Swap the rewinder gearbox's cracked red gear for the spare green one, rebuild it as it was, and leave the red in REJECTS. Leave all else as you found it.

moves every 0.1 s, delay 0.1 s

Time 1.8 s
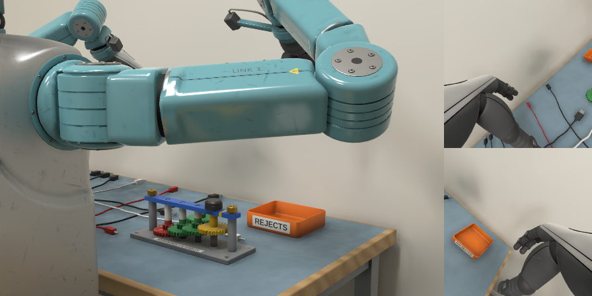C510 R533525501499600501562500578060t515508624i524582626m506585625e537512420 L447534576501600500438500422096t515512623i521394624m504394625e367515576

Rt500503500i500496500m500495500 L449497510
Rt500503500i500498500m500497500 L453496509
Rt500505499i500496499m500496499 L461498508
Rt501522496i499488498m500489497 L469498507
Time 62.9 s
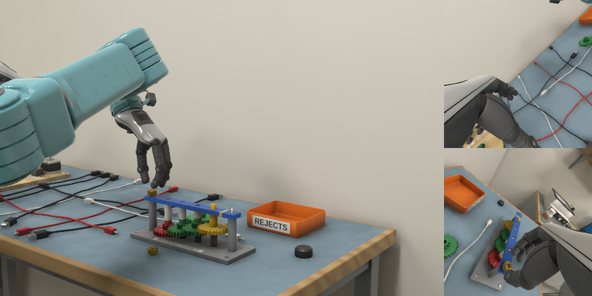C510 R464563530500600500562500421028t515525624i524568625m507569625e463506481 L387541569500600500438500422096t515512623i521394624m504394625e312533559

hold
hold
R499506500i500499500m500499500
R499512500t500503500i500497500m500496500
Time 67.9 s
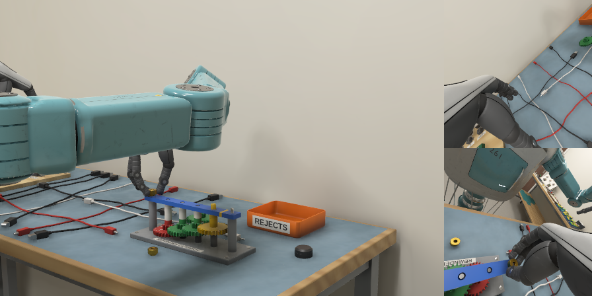C510 R464568530499600500401499490011t514532624i524558625m507558625e487525467 L387541569500600500438500422096t515512623i521394624m504394625e312533559

R501501500500534499500t500498500i500503500m500502500
R501500499501550500500t501495500i500506500m500507500e534499456
R501500499501556501500i500506500m500507500
R500499499501555501500t502496500e524484458
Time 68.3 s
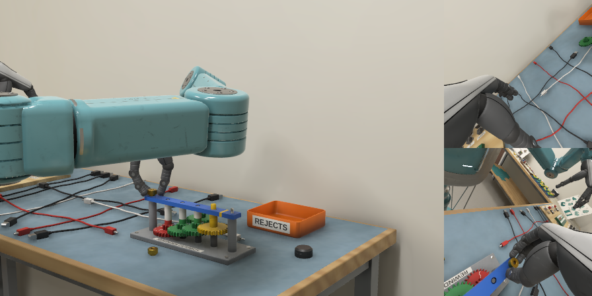C510 R465568529501600500408501540019t514529624i524562625m507563625e496525456 L387540569500600500438500422096t515512623i521394624m504394625e312533559

R499499500501550501500t501499500m500501500e515476468
R499499499501546501500t501501500
R499499499501544501500t500501500
R499500500501543501500t500501500e498472495
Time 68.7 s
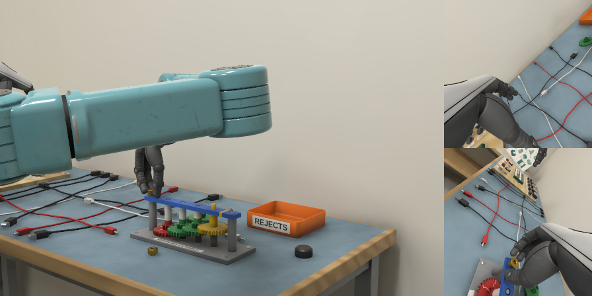C510 R465568529501600499457501590023t515527624i524566625m507566625e503517443 L387540569500600500438500422096t515512623i521394624m504394625e312533559

R499500500500543501500
R499500500500545501500
R499499501501549501500e486487522
R499500501501553501500
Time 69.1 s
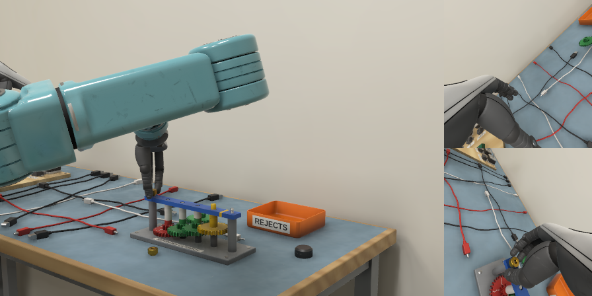C510 R464568529500600499520501598023t515528624i524566625m507566625e501508444 L387540569500600500438500422096t515512623i521394624m504394625e312533559

R500499502500556501500e474490538
R500500502500557500500
R500500501500558500500e466498541
R499500500500558500500
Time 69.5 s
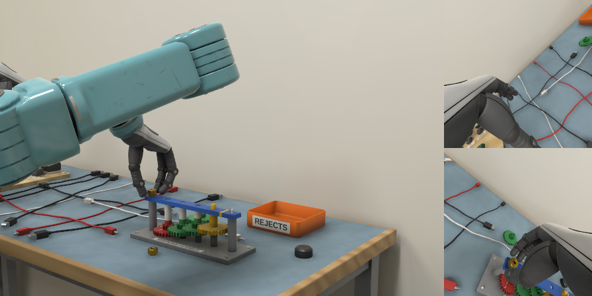C510 R464568530500600500584500555023t515528624i524566625m507566625e491504458 L387541569500600500438500422096t515512623i521394624m504394625e312533559

R499500500500558500500t500501500m500499500e464507536
R500502500499557501500t500505500i500496500m500496500e464505531
R500501501500557501500
R500500500500557500500t500504500i500496500m500496500
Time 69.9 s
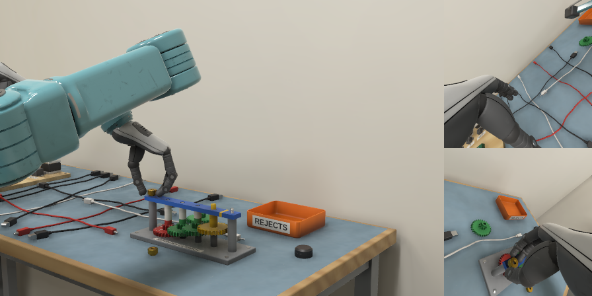C510 R465568530500600500597500475018t515530624i524564625m507563625e477506473 L387541569500600500438500422096t515512623i521394624m504394625e312533559

R500501499499556500500t500504500i500496500m500496500e468511520
R501501500500538500500t500504500i500496500m500496500
R501500501501513499500t500499500i500496501m500496501
R501500500500483500500i499501500m500496500e510500495
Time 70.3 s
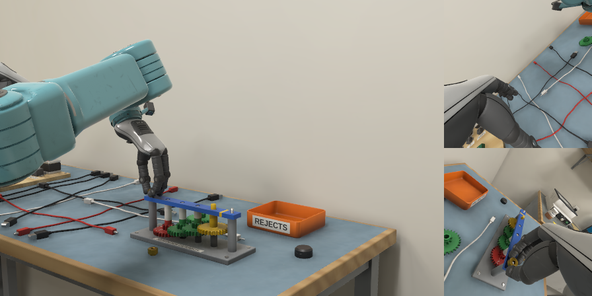C510 R464568530500600500562500422012t515533625i524560625m507559625e465510481 L387541569500600500438500422096t515512623i521394624m504394625e312533559

R500500500500458500500t501507498i499498499m500499499e525499487
R500500501500446500500t502516495i499495497m499497497e529486480
R500500501501443500500t502522493i498490497m499493496
R500499500500443500500t501519494e530480472
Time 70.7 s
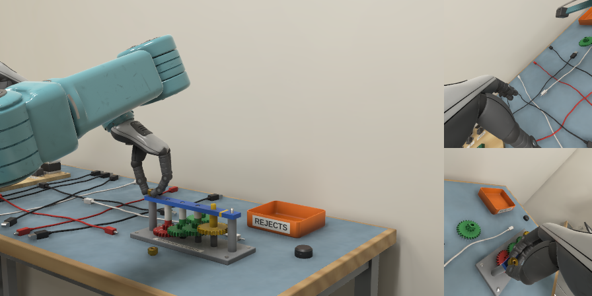C510 R464568530500600500595500469009t515534624i524559625m506557624e472508476 L387541569500600500438500422096t515512623i521394624m504394625e312533559

R500499499500442500500i498491497
R500499499500442500500i498490496m500492496
R500499500500443500500
R500499500500443500500
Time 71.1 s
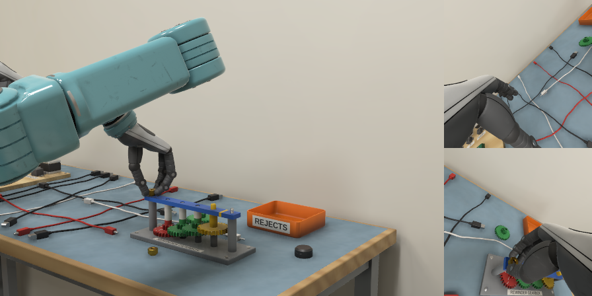C510 R464568529500600500587500550007t515536624i524559625m506557625e486503464 L387541569500600500438500422096t515512623i521394624m504394625e312533559

R499499499500443500500
R499499499500446500500e524508464
R499499500500449500500
R499499500500453500500
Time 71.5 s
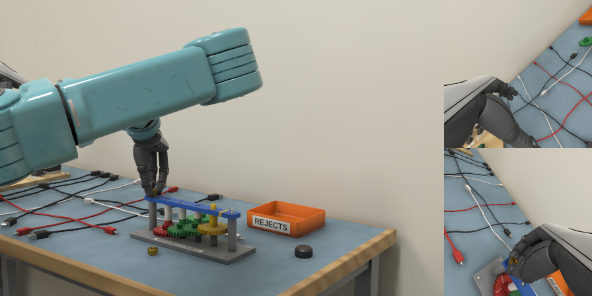C510 R465568529500600500525500597007t515536624i524560625m506558625e498506447 L387541569500600500438500422096t515512623i521394624m504394625e312533559

R499499500500456500500
R499499500500458500500
R499499500500458500500e503527504
R499499500500456500500e500536511
